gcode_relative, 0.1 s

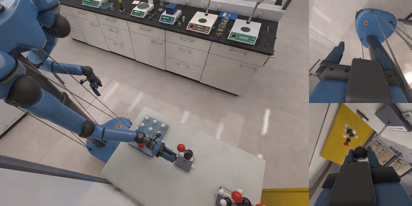R 638 -389 139, 83 -53 -14, 29 64 -71, 41. L 81 215 63, 0 0 -100, 0 -100 0, 94. Base. Camera 576 -557 1002, -3 54 -84, 100 -5 -6

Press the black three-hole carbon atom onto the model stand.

T1 G91 G1 X2.3 Y-0.4 Z1.1 A0.0 B0.0 C0.0 S31.3
